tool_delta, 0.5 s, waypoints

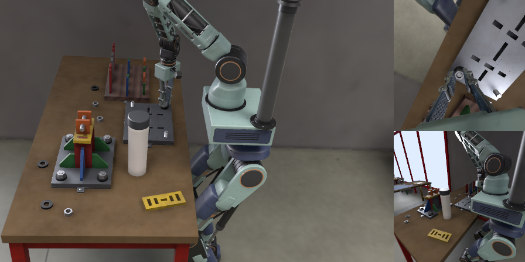R -33 1037 1723, 0 100 0, -64 0 -77, 23. Base. Camera 1839, 6 56 82, 99 -10 0

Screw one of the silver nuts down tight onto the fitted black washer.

R500503500499501500521 B500500500
